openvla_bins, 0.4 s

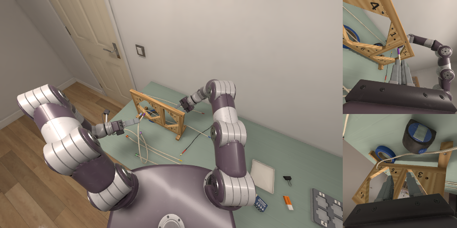R 32 -15 855, -73 50 47, 58 82 3, 36. L -189 37 674, 89 -26 38, 36 -12 -92, 4. Base. Head 0 54. Camera 820, 0 -59 -81

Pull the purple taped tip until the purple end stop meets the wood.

78 130 155 159 116 96 97 143 167 210 129 121 153 0 128 128 128 128 128
